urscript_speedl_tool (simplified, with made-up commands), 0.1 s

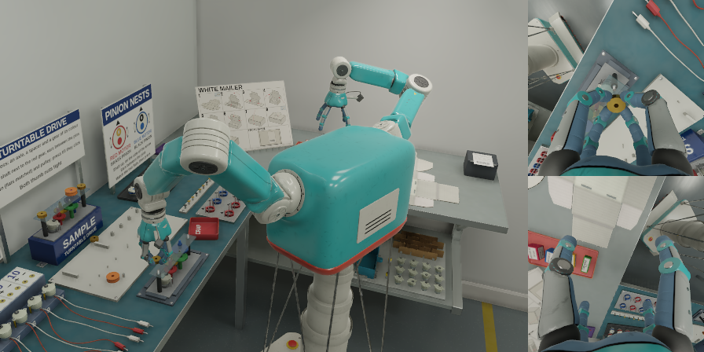R 292 682 1755, -2 100 0, -71 -1 -70, 126, tips 0 -73 123, 72 0 123, 0 72 123, -72 0 123. L -249 814 1063, 0 100 0, -45 0 -89, 20, tips 0 17 122, 16 0 122, 0 -16 122, -17 0 123. Base. Camera 925, 2 46 89, 100 -5 0

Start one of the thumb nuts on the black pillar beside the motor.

right: speedl(in_tool([0.000, 0.000, 0.000, 0.00, 0.00, 0.00]), a=5)
right: rq_move(0)
right: set_thumb([0.000, 0.000, 0.000])
right: set_index([0.000, 0.000, 0.000])
right: set_middle([0.000, 0.000, 0.000])
right: set_ring([0.000, 0.000, 0.000])
left: speedl(in_tool([0.003, 0.000, 0.021, 0.00, 0.00, 0.00]), a=5)
left: rq_move(245)
left: set_thumb([0.000, 0.000, 0.000])
left: set_index([0.000, 0.000, 0.000])
left: set_middle([0.000, 0.000, 0.000])
left: set_ring([0.000, 0.000, 0.000])
set_base([0.000, 0.000, 0.00])
